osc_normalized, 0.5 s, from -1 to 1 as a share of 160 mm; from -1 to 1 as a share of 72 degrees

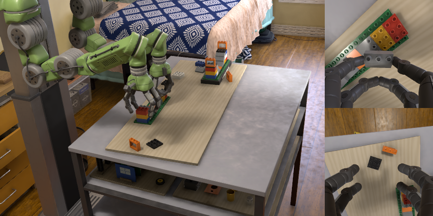R 550 -187 180, 0 0 -100, -100 7 0, 66, tips 19 -41 147, 18 41 147, -18 40 146, -18 -41 146. L 466 136 82, 0 0 -100, 59 81 0, 40, tips 18 27 146, 18 -29 146, -18 -5 139, -18 5 139. Base. Camera 1242 -1357 923, -41 78 -48, 90 43 -7

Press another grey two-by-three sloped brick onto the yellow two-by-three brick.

[0.000, 0.000, 0.000, 0.000, 0.000, 0.000, -0.04, 0.000, 0.000, 0.000, 0.000, 0.000, 0.000, 0.000, 0.000, 0.000, 0.000, 0.000, 0.000, -0.181, 0.008, 0.010, 0.000, 0.001, -0.577, 0.59, 0.000, 0.000, 0.000, 0.000, 0.000, 0.000, 0.000, 0.000, 0.000, 0.000, 0.000, 0.000, 0.000, 0.000, 0.000]
